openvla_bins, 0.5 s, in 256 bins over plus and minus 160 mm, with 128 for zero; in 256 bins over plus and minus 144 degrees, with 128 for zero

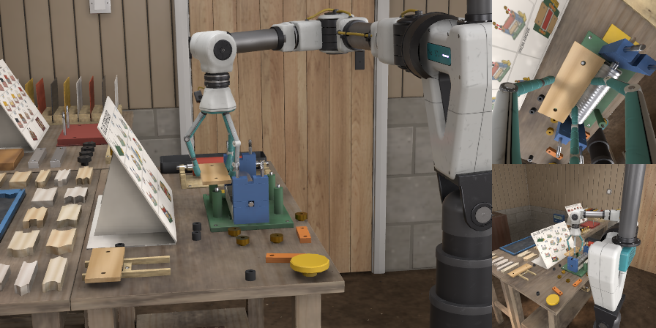R -63 16 1958, 2 97 24, 99 -5 11, 79, tips 0 -51 199, 38 23 199, -36 23 199. Base. Camera 588, -2 -97 -24

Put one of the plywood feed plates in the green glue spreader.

129 130 128 128 128 128 94 128 128 128 128 128 128 128 128 128 128 128 128
